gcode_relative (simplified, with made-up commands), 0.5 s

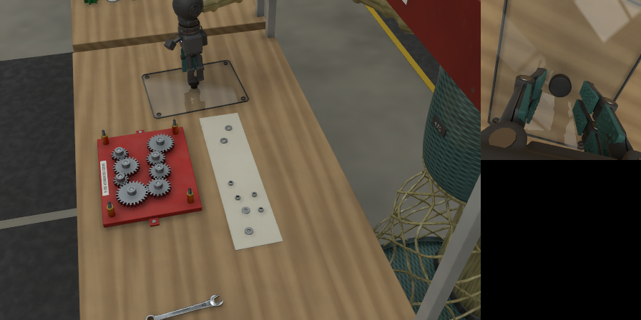R 733 -540 67, 0 1 -100, 13 -99 -1, 50. Base. Camera 904 878 1090, -16 -69 -71, -98 22 0

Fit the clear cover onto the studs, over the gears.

G91 G1 X-0.5 Y0.1 Z-4.4 A0.1 B0.1 C-0.1 S50.3
